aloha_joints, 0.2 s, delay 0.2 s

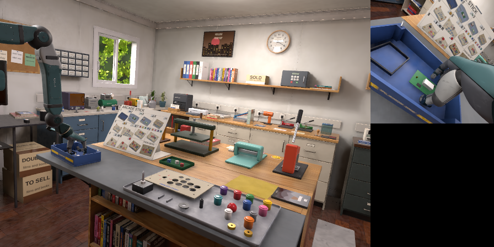R joints -82 77 99 -36 0, 122 521 31, 1 5 -100, 15 99 5, 34, tips 15 13 124, 15 80 125, 6 43 74. Torso joints 860. Base. Camera 1209 -253 452, -50 85 -16, 85 52 9
[-1.423, 1.341, 1.733, -0.630, 0.001, 0.35, 0.015, 0.013, 0.124, 0.015, 0.080, 0.125, 0.006, 0.043, 0.074, 0.860, 0.000, 0.000, 0.000]

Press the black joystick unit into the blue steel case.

[-1.423, 1.335, 1.740, -0.630, 0.001, 0.35, 0.015, 0.013, 0.124, 0.015, 0.080, 0.125, 0.006, 0.043, 0.075, 0.860, 0.000, 0.000, 0.001]
